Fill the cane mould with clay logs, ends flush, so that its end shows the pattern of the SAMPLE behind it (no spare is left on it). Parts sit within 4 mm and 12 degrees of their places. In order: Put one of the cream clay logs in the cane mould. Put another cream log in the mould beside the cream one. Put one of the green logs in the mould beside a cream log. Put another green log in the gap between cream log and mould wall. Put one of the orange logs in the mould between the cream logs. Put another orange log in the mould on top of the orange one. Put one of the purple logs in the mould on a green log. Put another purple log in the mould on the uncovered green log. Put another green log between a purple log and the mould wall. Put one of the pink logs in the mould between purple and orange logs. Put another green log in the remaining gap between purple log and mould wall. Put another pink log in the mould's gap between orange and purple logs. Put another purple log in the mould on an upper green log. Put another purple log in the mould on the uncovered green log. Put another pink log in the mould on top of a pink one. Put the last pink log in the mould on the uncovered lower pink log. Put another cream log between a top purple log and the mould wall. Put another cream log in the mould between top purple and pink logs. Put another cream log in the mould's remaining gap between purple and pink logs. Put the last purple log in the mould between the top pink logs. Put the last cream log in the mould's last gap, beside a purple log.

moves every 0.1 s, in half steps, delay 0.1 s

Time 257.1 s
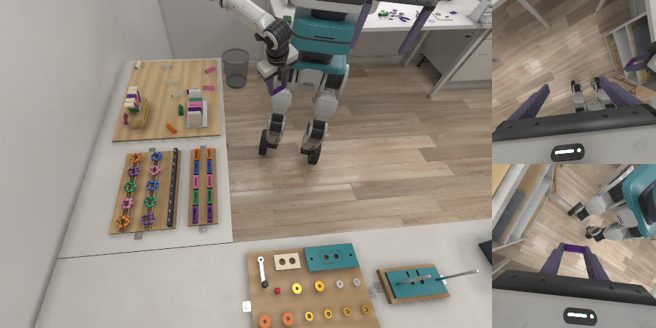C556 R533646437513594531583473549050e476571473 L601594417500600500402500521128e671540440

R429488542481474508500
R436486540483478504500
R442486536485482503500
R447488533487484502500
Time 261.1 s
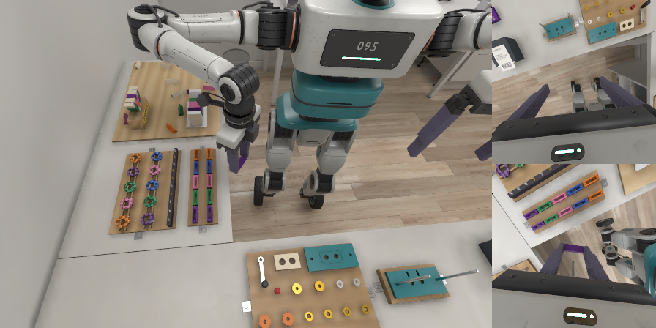C556 R500638344500600501548500588050e445572395 L606594321500600500400500505128e672540354

B505500468
B506500459
R498500501 L497500499 B507500450
B509500443
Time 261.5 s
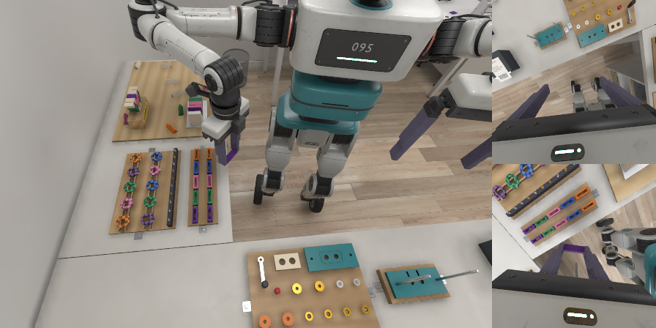C556 R491638351500600501557500582050e443572406 L594594316500600500401500515128e664540345

R498500501 B510500437
B510499432
B510499427
B510499424
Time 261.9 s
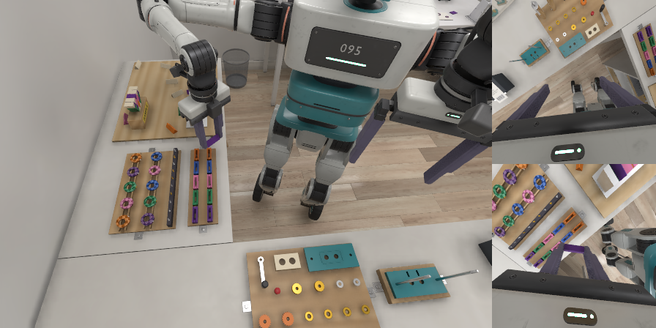C556 R477638366500600501572500569050e441572429 L570594311500600500406500535128e646540326

B511499422
L500500500 B511499421
B511499421
B511499423
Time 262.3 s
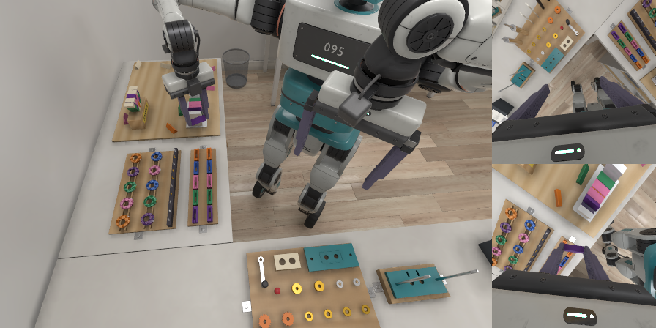C556 R464638388500600500587500550050e444572457 L542594312500600500417500556128e619540308

R501500502 B510500426
B510500430
B509499435
B508499441
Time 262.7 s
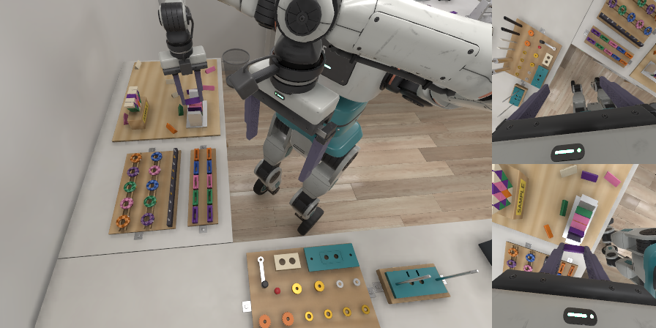C556 R458638411500600500596500529050e454572483 L517594319500600500432500573128e590540298

B507500448
B506500456
R501498497 L503500498 B505500465
B504500474
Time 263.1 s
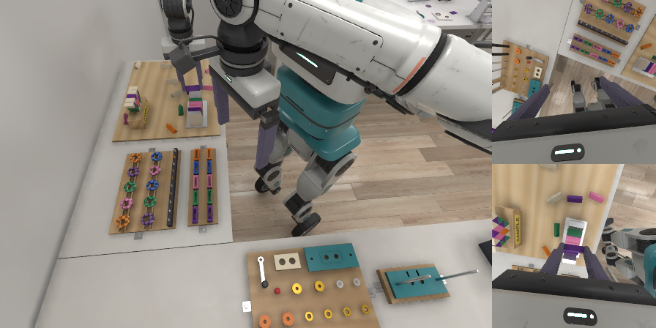C556 R457638426500600500599500514050e464572500 L501594327500600500444500583128e568540295

B502500484
R499500498 L502500499 B501500493
hold
hold
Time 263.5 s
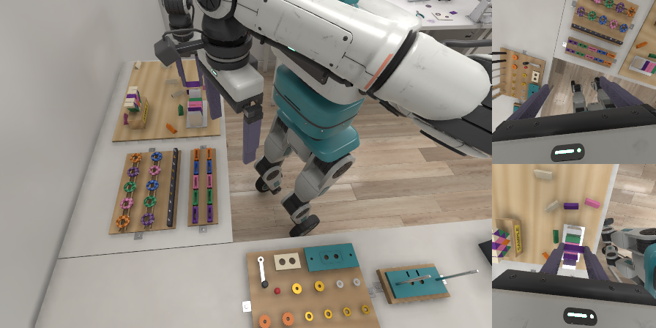C556 R456638430500600500600500510050e468572504 L497594330500600500448500585128e561540294

hold
hold
R498520504511500502500
R496540508521500503500
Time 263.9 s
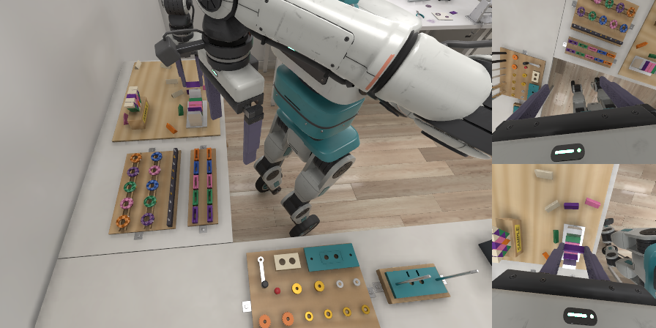C556 R456638430500600501600500510050e468572504 L497594330500600500448500585128e562540294

R496552505524500503500
R496554505521500503500
R498534504513500501500
hold
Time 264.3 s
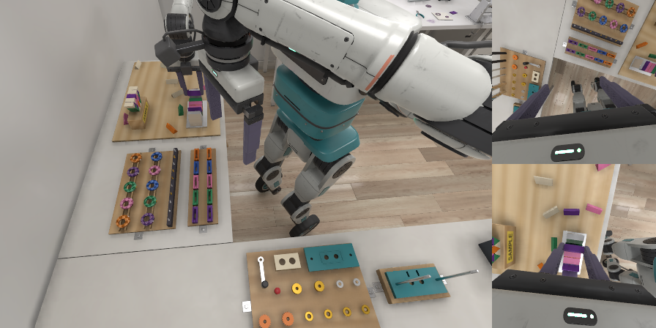C556 R455650432498598518600500510050e461572495 L497594329500600500448500585128e562540294

hold
hold
hold
hold
R500514500
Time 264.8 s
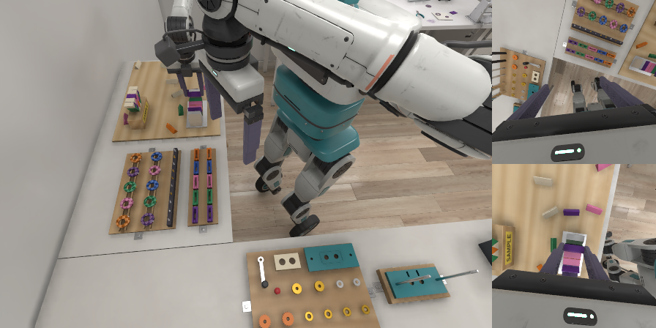C556 R455650432498598519600500510050e461572494 L497594330500600500448500585128e562540294

R500526500
R500526500
R502516499
R500508500
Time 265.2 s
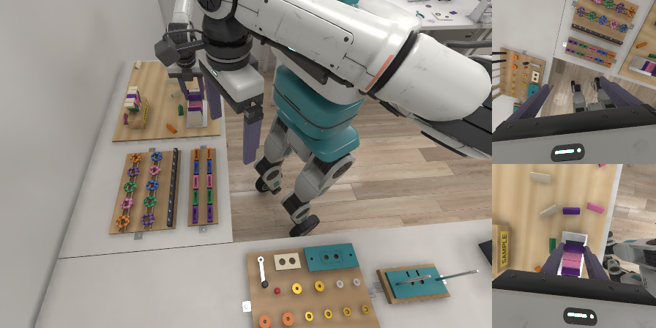C556 R455654432498598519600500510050e460574493 L497594330500600500448500585128e562540294

R500502500
hold
hold
R500500500500500500513
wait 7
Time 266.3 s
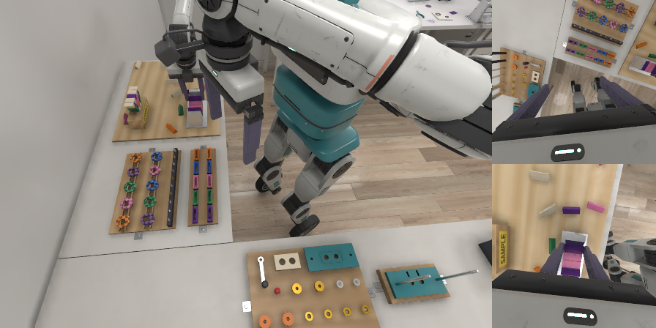C556 R455655432498598518600500510050e460574493 L497594330500600500448500585128e562540294

hold
hold
R500484500
R500456500
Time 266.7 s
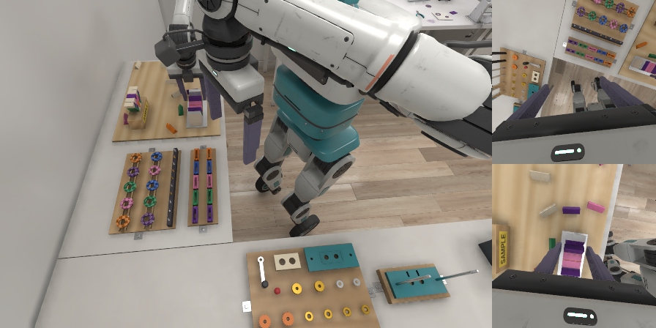C556 R455655432498598518600500510063e460574493 L497594330500600500448500585128e562540294

R506442516498502501500
R513452544494506499500
R519482569490510499500
R525516584487512499500
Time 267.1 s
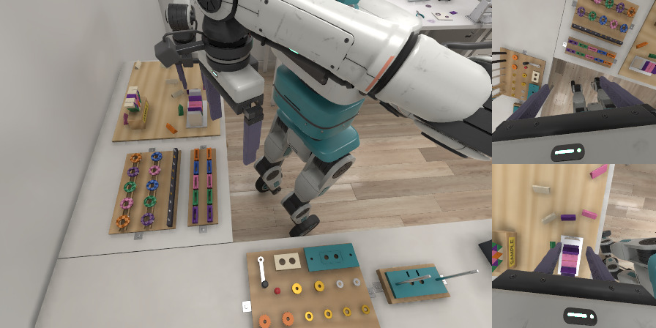C556 R457644438499599515600500507063e465573500 L497594329500600500448500585128e562540294

R527542588486512500500
R526554586486514500500
R522554577487512499500
R518550560490510499500e596534544
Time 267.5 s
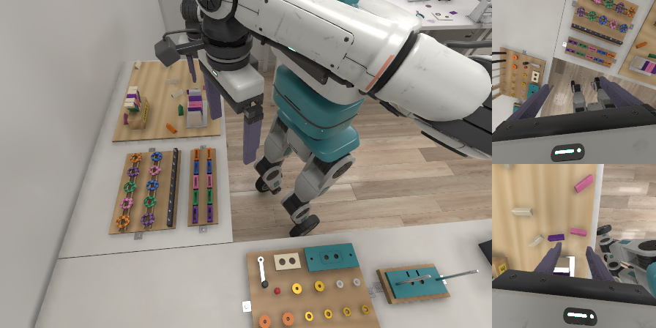C556 R462652455500600505600500498063e487582522 L497594330500600500448500585128e562540294

R512536536496506501500
R504516514
hold
hold
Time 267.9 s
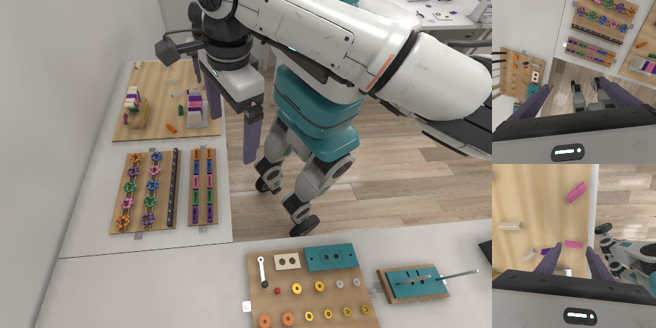C556 R465660464500600500600500493063e502587529 L497594330500600500448500585128e562540294

hold
R498522501
R497542499
R500538500
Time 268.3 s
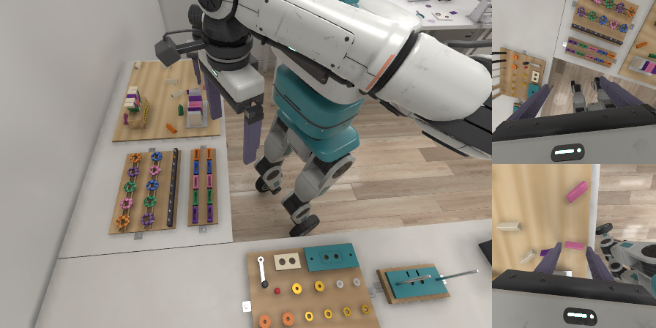C556 R464661464500600500600500493063e501587528 L497594330500600500448500585128e562540294

R500524500
R500512500
hold
hold
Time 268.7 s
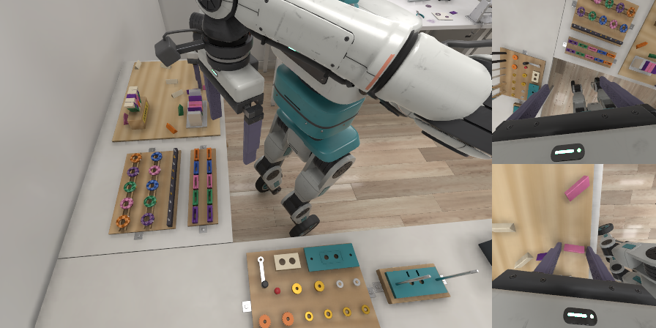C556 R464668464500600501600500493063e500586528 L497594330500600500448500585128e562540294

R500500500500500500481
hold
hold
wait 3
R500494500
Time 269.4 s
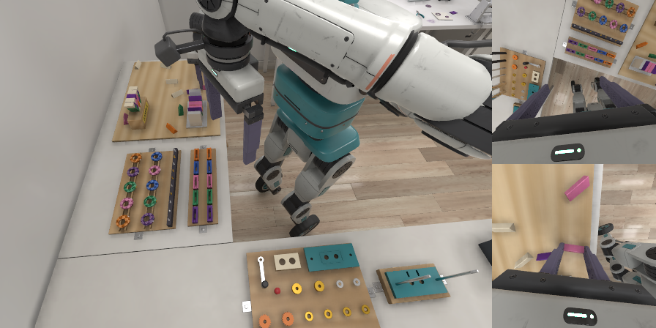C556 R464668464500600501600500493050e500586528 L497594330500600500448500585128e562540294

R500470500
R499444496
R496424479500496500500
R492416459500492500500
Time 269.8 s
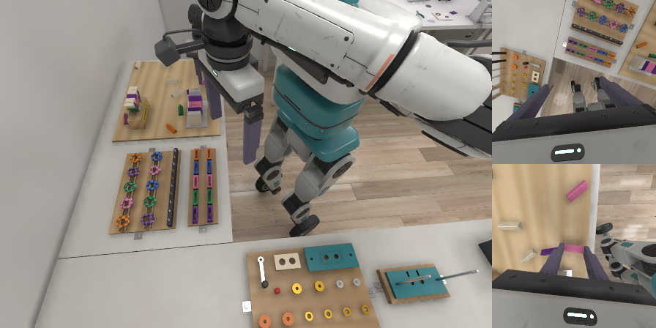C556 R464659463500600500600500494050e501586528 L497594330500600500448500585128e562540294

R487426434500490500500
R484446415499490498500
R481466402501490497500
R479482396500490500500
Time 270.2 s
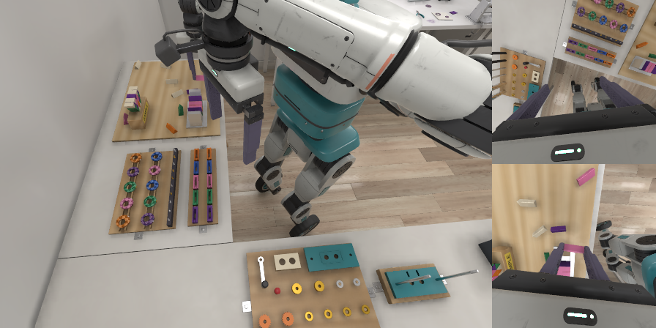C556 R461644447500600500600500501050e486581521 L497594330500600500448500585128e562540294

R479500396498490501500e415462415
R481516402498490501500e428470413
R485530423498492501500e448486429
R490540449e468500452
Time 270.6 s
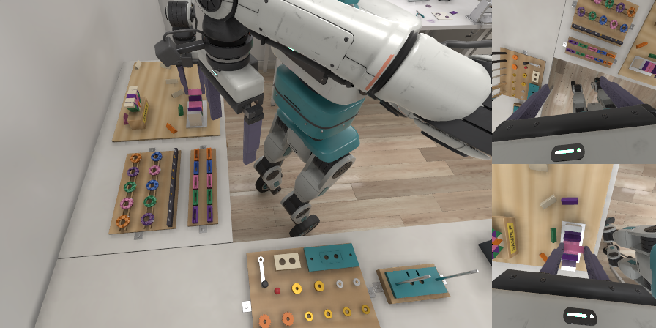C556 R457645425500600501600500509050e466573501 L497594329500600500448500585128e562540294

R495528477e488500482
hold
R500500500498498501500
hold
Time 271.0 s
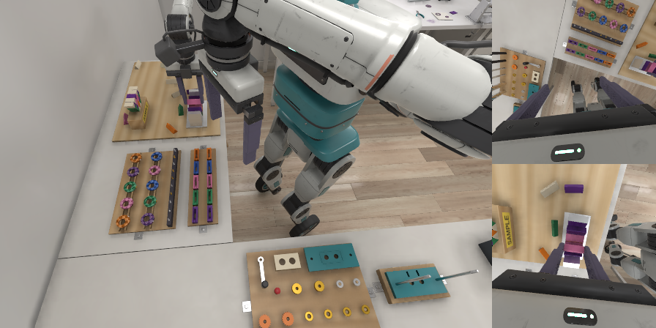C556 R456650421500600500600500510050e461572495 L497594330500600500448500585128e562540294

hold
R500514500
R501528502
R500526500
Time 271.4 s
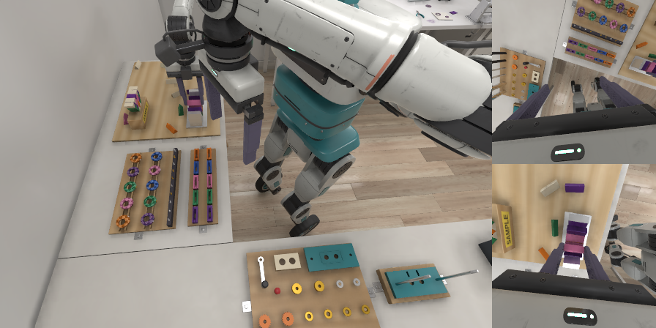C556 R456652420500600500599500510050e461573495 L497594330500600500448500585128e562540294

R498516501
R500508500
hold
hold
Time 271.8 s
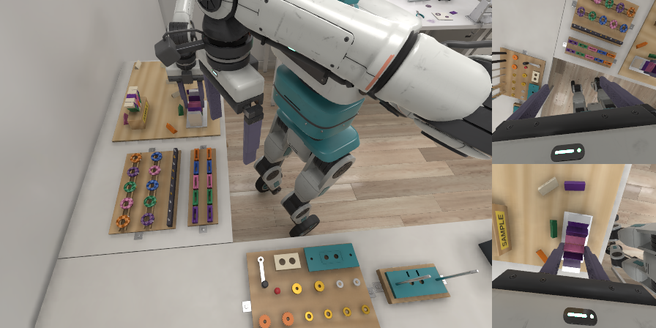C556 R456655421500600500599500510050e461574494 L497594330500600500448500585128e562540294

hold
R500500500500500500513
hold
hold
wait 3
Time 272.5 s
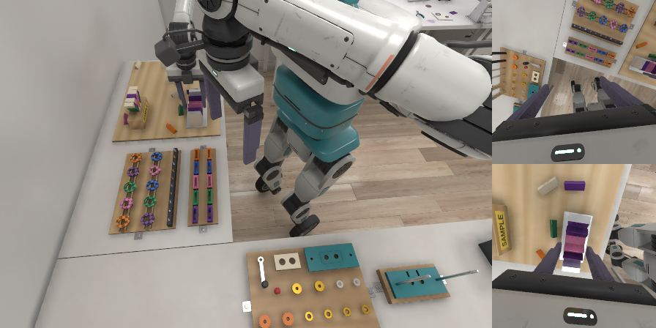C556 R456655421500600500599500510063e461574494 L497594330500600500448500585128e562540294

R500484500
R500458500
R501438512500498500500
R504430531500494500500
